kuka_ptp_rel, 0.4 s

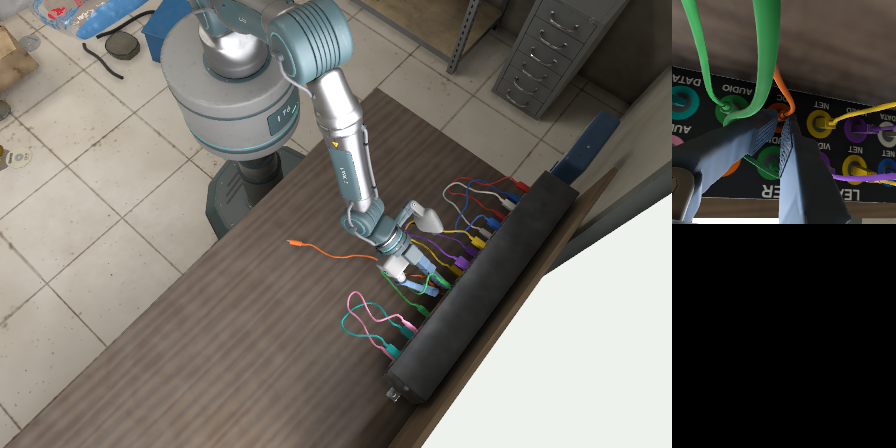R joints 26 57 101 -30 -41 20, 735 -251 58, 87 -6 -49, 14 98 12, 9. Torso joints 258. Base. Camera 658 -609 1067, -18 34 -92, 87 50 1

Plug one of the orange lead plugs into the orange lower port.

PTP_REL {A1 0.00, A2 -0.11, A3 0.20, A4 0.07, A5 -0.14, A6 -0.06}
GRIP(24.4)
